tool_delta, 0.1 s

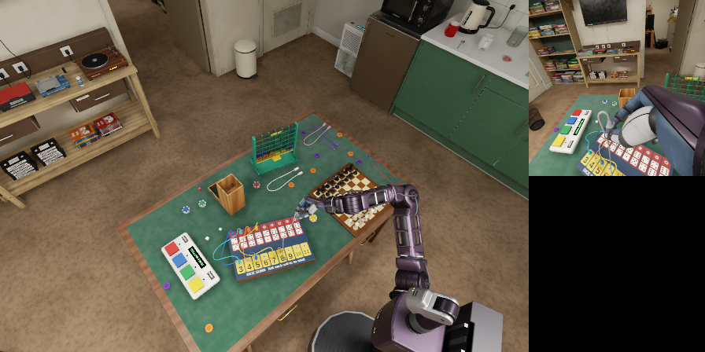R 131 992 538, -64 68 -36, -49 0 87, 1, tips 13 31 105, 13 51 106, 6 37 54, -9 36 49, -18 34 44. Base. Camera 1472, 0 81 59, 100 0 0

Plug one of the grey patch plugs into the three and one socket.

R500502502500500500499t501508498i501491498m500500500r500500500l500500500 B500500500
